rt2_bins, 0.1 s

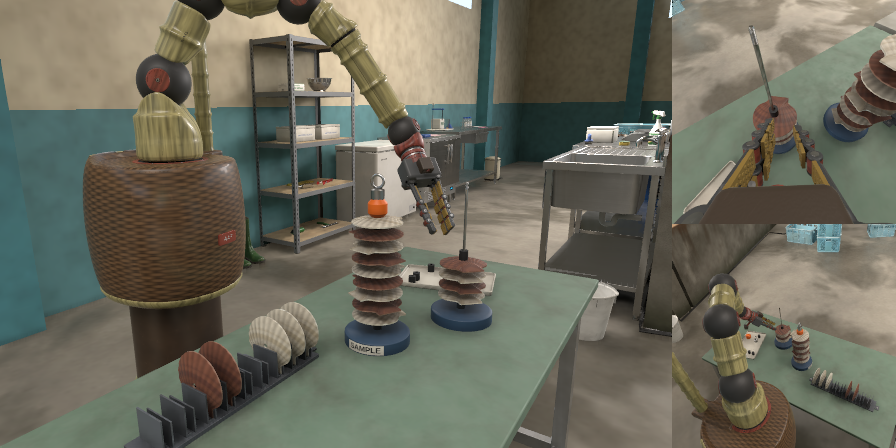R 668 220 214, 49 -43 -75, -67 -74 -1, 30. Base. Camera 987 -879 490, -46 85 -24, 88 47 -2

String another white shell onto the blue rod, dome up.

0 110 123 130 134 137 120 120 128 128 128
